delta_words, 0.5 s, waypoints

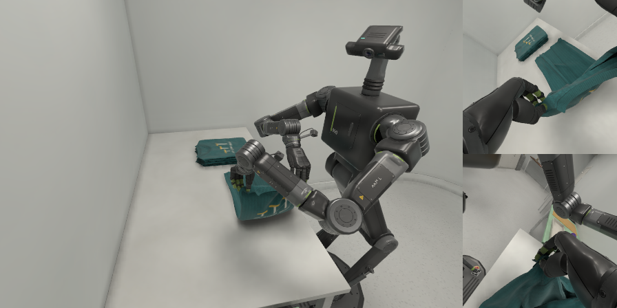R 275 550 771, 3 99 -14, 19 -15 -97, 0, tips 5 50 119, 18 55 124, 2 63 128, -13 53 122, -28 54 109. L 59 554 731, 2 100 -7, 19 -7 -98, 0, tips 21 -44 122, 25 -61 126, 3 -57 125, -13 -52 122, -27 -54 109. Base. Camera 784, 0 48 88, 100 0 0

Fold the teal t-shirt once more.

R left 5 up 17 away 26 tipnear 1t515526484i501482492m503483492r500498499l500501500 L left 5 up 18 away 26 tipnear 1t500468482i495524490m501510495r500499500l500500500 B500500500
